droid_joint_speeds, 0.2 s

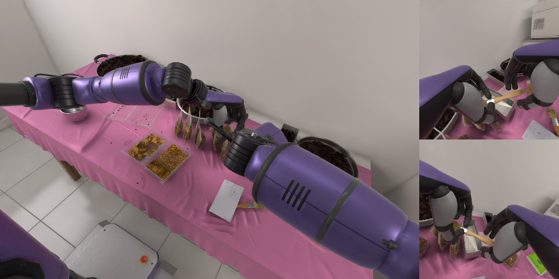R joints 109 66 -119 136 30 -71 115, 709 -387 175, 30 17 -94, 88 -42 20, 44, tips 26 47 218, 41 117 220, 10 117 219, -18 70 115, -38 69 104. L joints 66 -1 -65 88 33 -69 62, 758 -294 170, -3 -40 -92, -93 34 -12, 5, tips 29 -58 197, 31 -99 199, 11 -79 111, -18 -75 99, -39 -73 89. Torso joints 412. Camera 169 -429 779, 62 25 -74, 47 -87 10

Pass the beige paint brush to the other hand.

[0.00, 0.00, 0.00, 0.00, 0.00, 0.00, 0.00, 0.78, 0.000, 0.024, 0.000, 0.000, -0.030, 0.000, 0.005, -0.020, 0.000, 0.000, 0.000, 0.000, 0.000, 0.000, 0.000, 0.00, 0.00, 0.00, -0.01, 0.00, 0.00, 0.00, 1.00, 0.000, 0.000, 0.000, -0.005, -0.004, -0.001, 0.000, 0.000, 0.000, 0.000, 0.000, 0.000, 0.000, 0.000, 0.000, 0.000]
